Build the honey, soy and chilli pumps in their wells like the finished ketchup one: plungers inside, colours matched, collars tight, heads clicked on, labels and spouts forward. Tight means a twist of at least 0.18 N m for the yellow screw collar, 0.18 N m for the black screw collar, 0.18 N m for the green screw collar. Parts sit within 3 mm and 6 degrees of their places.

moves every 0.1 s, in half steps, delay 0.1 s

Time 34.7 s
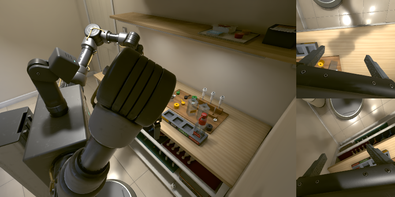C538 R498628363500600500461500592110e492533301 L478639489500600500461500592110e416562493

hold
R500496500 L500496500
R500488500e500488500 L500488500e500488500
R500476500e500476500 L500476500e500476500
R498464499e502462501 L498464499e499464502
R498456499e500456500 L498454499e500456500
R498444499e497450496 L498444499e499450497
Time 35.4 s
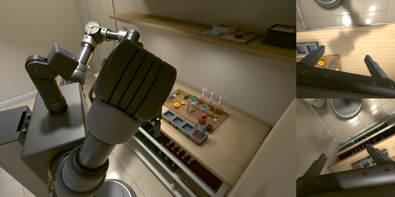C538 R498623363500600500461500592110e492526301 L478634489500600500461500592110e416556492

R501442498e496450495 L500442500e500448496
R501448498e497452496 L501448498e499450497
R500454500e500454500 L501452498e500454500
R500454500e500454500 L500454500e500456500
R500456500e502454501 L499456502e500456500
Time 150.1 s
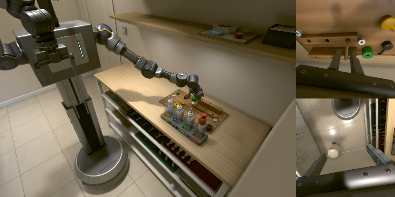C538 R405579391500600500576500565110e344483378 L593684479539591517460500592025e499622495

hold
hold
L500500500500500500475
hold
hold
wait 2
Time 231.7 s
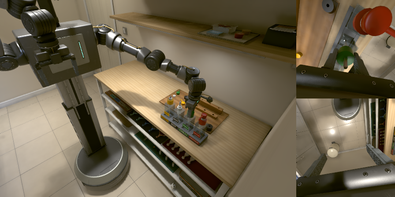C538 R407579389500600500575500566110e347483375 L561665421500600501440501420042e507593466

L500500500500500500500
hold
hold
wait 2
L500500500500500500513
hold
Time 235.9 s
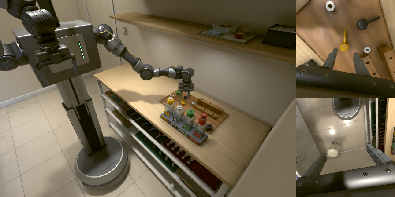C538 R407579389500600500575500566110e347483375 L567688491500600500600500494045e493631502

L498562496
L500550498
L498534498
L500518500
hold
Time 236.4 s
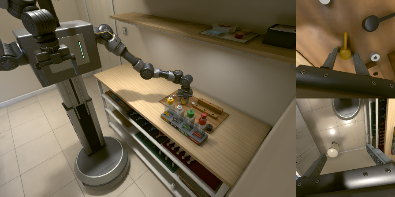C538 R407579389500600500575500566110e347483375 L567700490500600500600500494045e494631505

hold
hold
L500498500502500500476
hold
L500498500500500500500
hold
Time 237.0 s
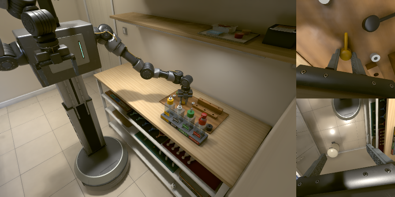C538 R407579389500600500575500566110e347483375 L567700491500600500600500494030e494630505

hold
hold
L500490498500498500500
L500470496500494500500
L509452485500480496500
L523444468499462492500
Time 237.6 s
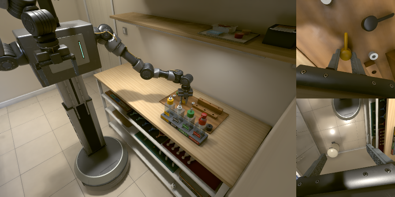C538 R407579389500600500575500566110e347483375 L567697490500600500600500497030e494631504

L535444445499448492500
L544448427499442492500
L543454417498440494500
L537456411497436494500
L527456410496436496500
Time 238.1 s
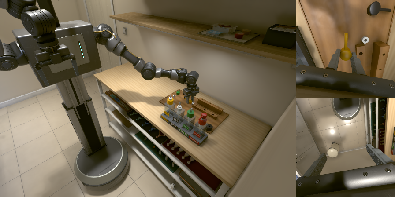C538 R407579389500600500575500566110e347483375 L577683472507600501588494547030e499624492

L520456409496436496500
L511454415496438498500
L502456424496444498500
L499468444496458498500
L498484472
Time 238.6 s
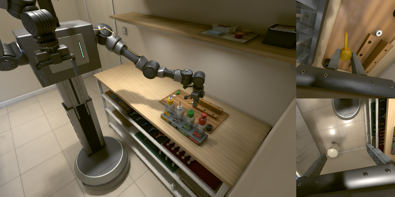C538 R407579389500600500575500566110e347483375 L579674454508600502558494581030e502616481

hold
L500500500500500502500
hold
L500498500
B499500500
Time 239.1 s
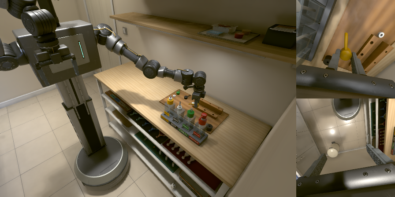C538 R407579389500600500575500566110e347483375 L579673452508600501553494584030e502614478

B492500500
B479500500
B463500500
L493492509498500498500 B451500500
B444500500
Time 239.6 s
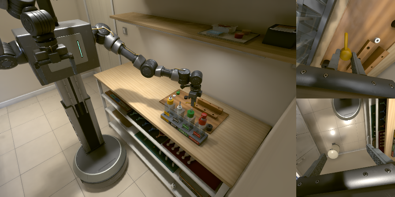C538 R402579395499600501575500566110e341483381 L573674459507600502553494584030e497614485

B441500500
B442500500
B449500500
B460500500
B474500500
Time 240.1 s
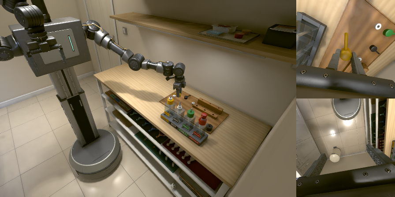C538 R380578420500600500575500566110e322483404 L552672483509600501553494584030e477615507

hold
hold
hold
hold
hold
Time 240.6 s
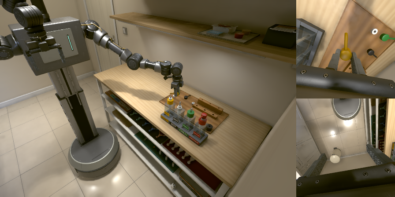C538 R378579422500600500575500566110e318483409 L550673485508600502553494584030e472614512

hold
L491484489500480504500
L487472467499458510500
L483450438499440512500
L480434426501432510500
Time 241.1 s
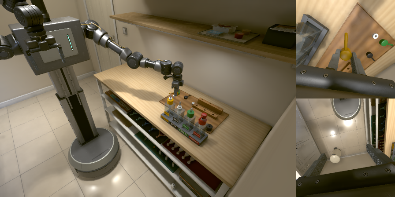C538 R378579423500600500575500566110e318483409 L548669482504600502538497592030e473611509

L476420424502430504500
L472418429502432502500
L467426439500440500500
L464438445498448498500
L456454446498452498500
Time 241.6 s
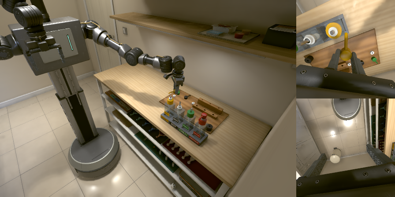C538 R377579423500600500575500566110e318483409 L541650464500600503479497598030e473599495

L452466446496454500500
L457490458496462502500
L468512473496472502500
L483516489498484500500
L494508498498494500500
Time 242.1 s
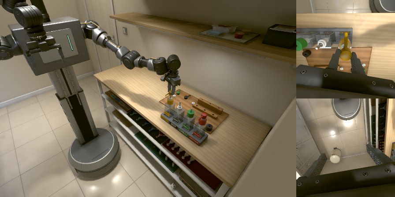C538 R378579422500600500575500566110e318483409 L532648455500600500452500588030e469603491

L500502500
hold
hold
hold
hold
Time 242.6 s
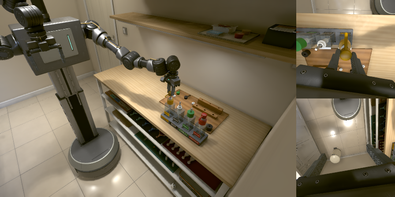C538 R378579422500600500575500566110e318483409 L533648455500600500452500588030e469603491

L500502500
L502506500
L502508498
L502508496
L500508498
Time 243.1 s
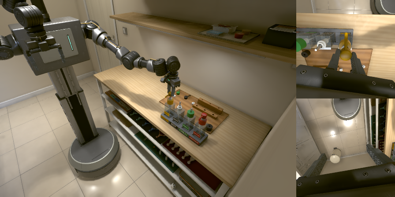C538 R378579423500600500575500566110e318483409 L533650454500600500452500588030e468603491

L500508500
L500510502
L500510500
L500510500
L500510500
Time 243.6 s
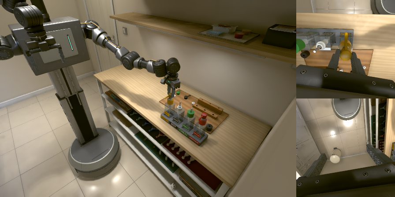C538 R378579423500600500575500566110e318483409 L533652454500600500452500588030e468603490

hold
hold
L500500500
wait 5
L500502500
L500508500
L500514500
L500520500
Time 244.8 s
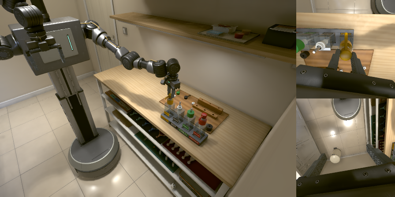C538 R377579423500600500575500566110e318483409 L533652454500600500452500588030e468603490

L500526500
L500530500
L500534500
L500536500
hold
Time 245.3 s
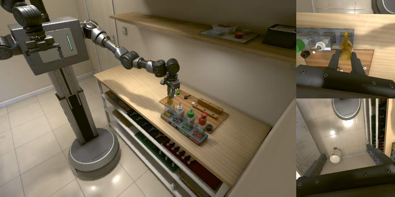C538 R377579423500600500575500566110e318483409 L533653454501600499452501588030e468602490

L500536500
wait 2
L504510498
L502512500502500502513
L502514500
hold
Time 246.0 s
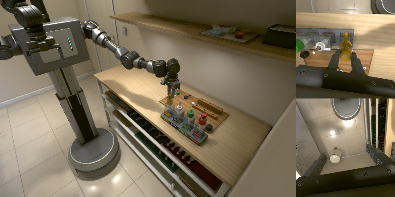C538 R378579422500600500575500566110e317483409 L533654454500600501452499588042e468603490

hold
L496490500
L498470500
L502452502500496500494
L515456515500484502500
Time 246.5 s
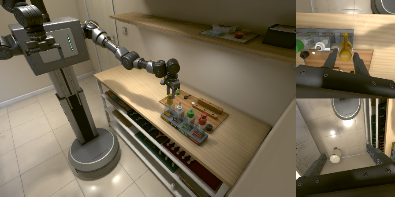C538 R377579423500600500575500566110e317483409 L533650454500600500451500587039e469602490

L525476534500472502500
L533506561500464500500
L536528579500462498500
L532546595502464496500
L526552602502466496500
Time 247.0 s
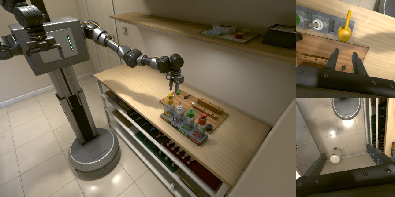C538 R378579422500600500575500566110e318483409 L540650466500600500431500573037e472601495

L517554606502470494500
L511552605500472494500
L503550607500474494500
L499548608500474496500
L495548608502474496500
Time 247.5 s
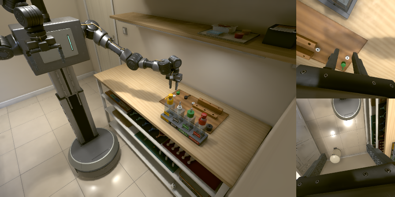C538 R378579422500600500575500566110e318483409 L543664495505600501414503551037e472616513

L493546608500476496500
L491546608500476496500
L491544610500476498500
L489544609500478498500
L487542607500478500500
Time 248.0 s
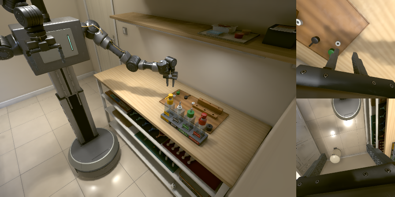C538 R378579423500600500575500566110e318483409 L541675522507600502406506533037e468626528

L487544609500478502500
L487542607500478506500
L490540598497478510500
L491534582497478512500
L496520546497486510500
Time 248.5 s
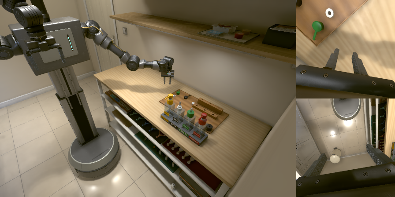C538 R378579423500600500575500566110e318483409 L538685545502600501401501516037e467628535

L497506516500494504500
hold
L498498500
hold
B503500500
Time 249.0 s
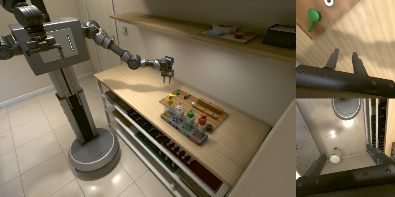C538 R378579422500600500575500566110e318483409 L538686548499600501401499512037e469626537

B511500500
B523500500
B535500500
B546500500
B554500499
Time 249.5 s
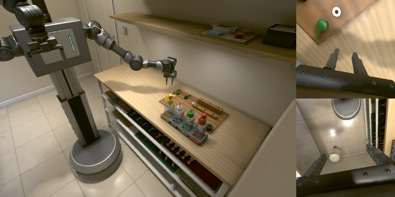C538 R386578413500600500575500566110e327483398 L547686538499600501401499512037e478626527

B560500499
B564500499
B566500500
B565500500
B561500500
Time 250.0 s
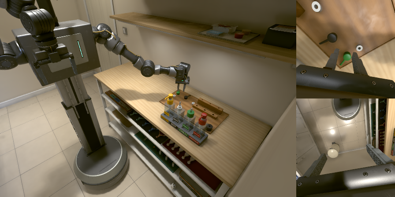C538 R409579386500600500575500566110e349483373 L569686512499600501401499512037e500626501

B557500499
B548500499
B539500499
B528500500
B516500500
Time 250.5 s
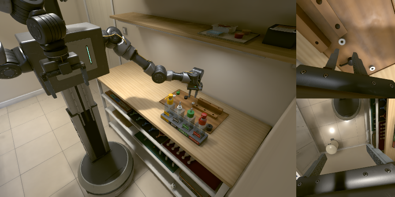C538 R425579368500600500575500566110e362483357 L585687494499600501401498512037e514626484

hold
hold
hold
hold
hold
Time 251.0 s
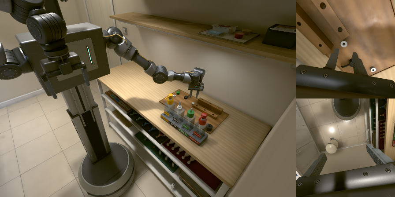C538 R425578368500600500575500566110e365483354 L586686493499600501401499512037e517626482

hold
hold
hold
hold
L502520498
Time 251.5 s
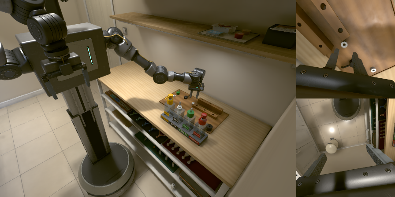C538 R425579367500600500575500566110e365483354 L586686492499600501401499512037e517626481

L506544494
L507560491498498498500
L507560492
L502548496
L500532500
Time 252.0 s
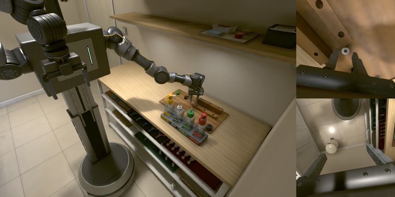C538 R426579367500600500575500566110e365483354 L587698491499600500401499511037e518625478

hold
L500504500
hold
hold
hold
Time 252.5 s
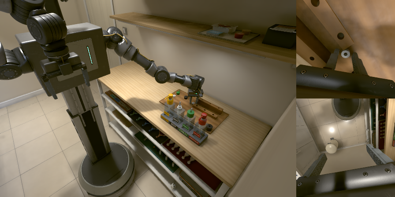C538 R425579367500600500575500566110e365483354 L587701491500600500401500511037e518624478

L500500502500500500479
hold
hold
hold
L500496500
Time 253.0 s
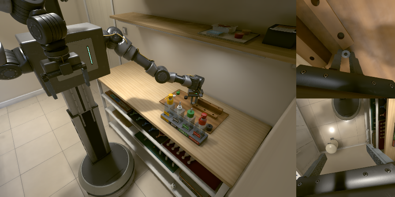C538 R425579367500600500575500566110e365483354 L587701491500600500401500511021e518624478

L500478502502502498500
L498458504506504498500
L494438506514510495500
L488428503521518494500
L489424481521528494500
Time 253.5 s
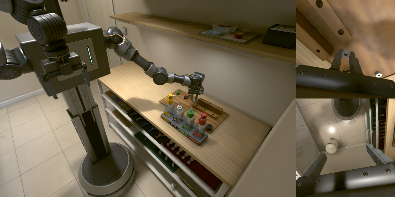C538 R425579367500600500575500566110e365483354 L587690492504600508402502518021e514629479

L494426453519534493500
L502436426512536495500
L507450406508534499500
L514458397504532500500
L514464393500530500500
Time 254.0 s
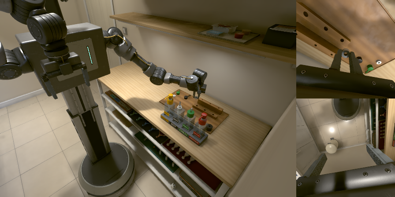C538 R425579367500600500575500566110e365483354 L587675475511598517411502545021e514629481

L514468401498526500500
L511472413498522500500
L506482446498514500500
L502492478
hold
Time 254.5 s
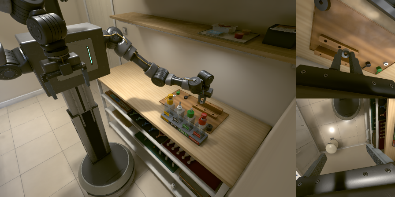C538 R425579367500600500575500566110e365483354 L590670458513598514419503558021e516625472

hold
hold
B496500500
B484500500
B468500500
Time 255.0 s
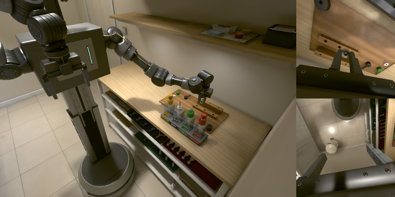C538 R425579367500600500575500566110e365483354 L589670458513598514419503558021e516626472

B455500500
B449500500
B450500501
B455500501
B469500500
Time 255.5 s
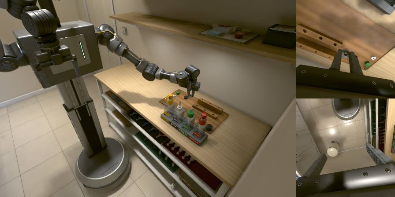C538 R406578390500600499575500566110e347483374 L570669480514598513419504558021e498626493

B486500500
hold
hold
hold
hold
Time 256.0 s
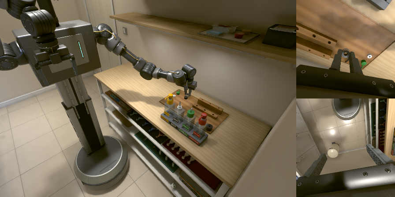C538 R406579390500600500575500566110e345483377 L570670481513598514419502558021e496626495

hold
hold
hold
hold
hold
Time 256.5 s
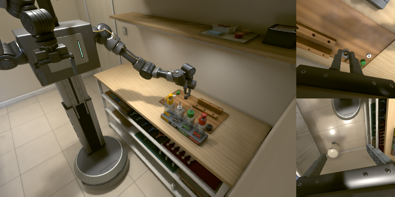C538 R405579391500600500575500566110e345483377 L569670482514598514419503558021e496626496

hold
L501488466498506502500
L504480428498512504500
L508476394498518506500
L511478387497520508500
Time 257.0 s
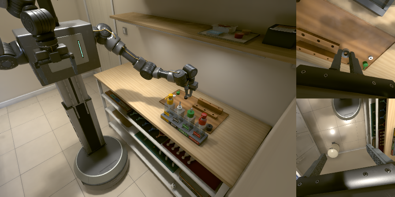C538 R405579391500600500575500566110e345483377 L570667470512599512423502563021e497621487

L507474382497522510500
L503468384495522512500
L495460387495524512500
L489452393493524511500
L478446398493524509500
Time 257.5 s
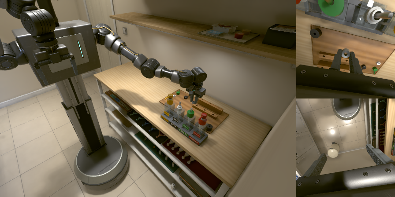C538 R405579391500600500575500566110e345483377 L571660445505600508435497576021e500608470

L471440405493522509500
L464442419494520506500
L461450435494518504500
L465476457494516502500
L474498474494512502500
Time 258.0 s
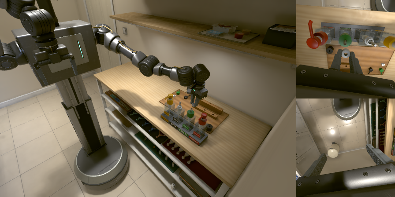C538 R405579390500600500575500566110e345483377 L562647423500600502450499587021e498599458

L485510487
L494506494498502500500
hold
hold
hold
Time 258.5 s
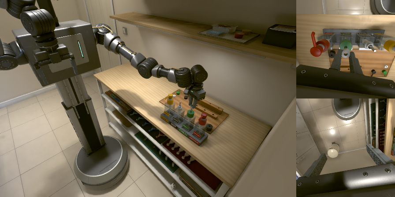C538 R405579391500600500575500566110e345483377 L560648421500600500453500588021e496601458

L500500502
L502504502
L502508502
L502508500
L502508500
L502510500
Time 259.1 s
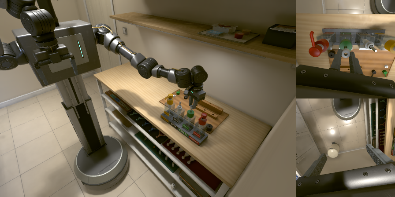C538 R405579391500600500575500566110e345483377 L561650422500600500453500588021e496601458

L500512500
L500512500
L498510500
L500510500
L500510500
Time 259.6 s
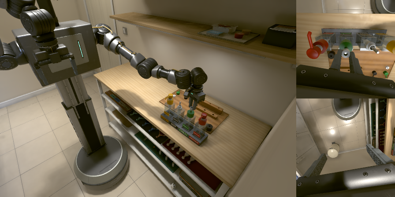C538 R405579391500600500575500566110e345483377 L561652422500600500453500588021e496602457

L500510500
L498510500
L498510502
L500510500
L500510500
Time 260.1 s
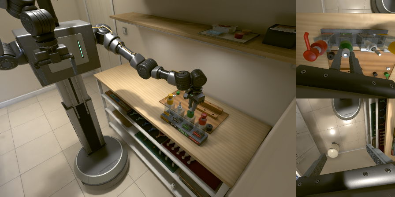C538 R405579391500600500575500566110e345483377 L561655422500600500453500588021e495602457

L500510500
L500510500
L500508500
L500508500
L500508502
